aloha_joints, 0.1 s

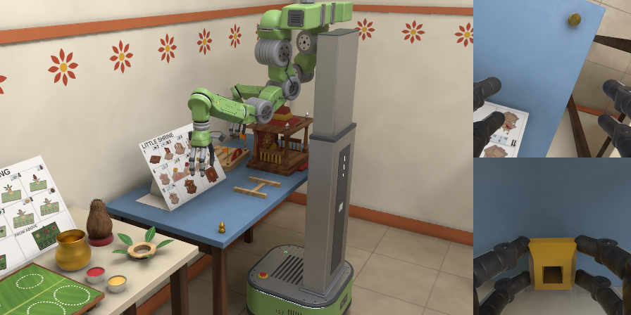R joints 17 23 22 38 149 100 38, 568 -347 52, 0 0 -100, -8 100 0, 38, tips 19 -26 146, 18 28 146, -18 27 146, -18 -27 146. L joints 74 -26 79 61 61 -149 -88, 182 561 234, 0 0 -100, -27 96 0, 92, tips 19 54 147, 18 -54 147, -18 -54 146, -18 54 147. Torso joints 757. Base. Camera -803 1960 895, 48 -81 -34, -86 -51 0
[1.299, -0.455, 1.374, 1.058, 1.060, -2.598, -1.531, 0.73, 0.019, 0.054, 0.147, 0.018, -0.054, 0.147, -0.018, -0.054, 0.146, -0.018, 0.054, 0.147, 0.298, 0.399, 0.388, 0.669, 2.604, 1.749, 0.656, 0.30, 0.019, -0.026, 0.146, 0.018, 0.028, 0.146, -0.018, 0.027, 0.146, -0.018, -0.027, 0.146, 0.757, 0.000, 0.000, 0.000]

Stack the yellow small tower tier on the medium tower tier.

[1.300, -0.455, 1.374, 1.058, 1.060, -2.598, -1.531, 0.73, 0.019, 0.054, 0.147, 0.018, -0.054, 0.147, -0.018, -0.054, 0.146, -0.018, 0.054, 0.147, 0.356, 0.344, 0.452, 0.736, 2.555, 1.853, 0.814, 0.19, 0.019, -0.011, 0.141, 0.018, 0.004, 0.138, -0.018, 0.005, 0.139, -0.018, -0.006, 0.139, 0.757, 0.000, 0.000, 0.000]
